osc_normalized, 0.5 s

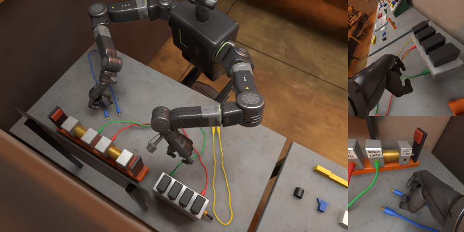R 588 -90 885, 16 39 -91, 93 -37 0, 15, tips 18 26 106, 17 68 108, 6 43 74, -10 40 66, -21 39 60. L 522 349 964, 16 2 -99, 33 -94 4, 14, tips 17 -26 107, 18 -68 108, 6 -43 74, -10 -41 66, -21 -39 60. Base. Camera 748 528 1943, -32 -30 -90, -72 69 2

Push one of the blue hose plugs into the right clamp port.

[0.037, 0.097, -0.234, -0.002, 0.003, -0.034, 0.69, 0.000, 0.000, 0.000, 0.000, 0.000, 0.000, 0.000, 0.000, 0.000, 0.000, 0.000, 0.000, 0.000, 0.000, 0.000, 0.000, 0.002, -0.001, 0.000, 0.000, 0.000, 0.70, 0.000, 0.000, 0.000, 0.000, 0.000, 0.000, 0.000, 0.000, 0.000, 0.000, 0.000, 0.000, 0.000, 0.000, 0.000, 0.000, 0.000, 0.000]
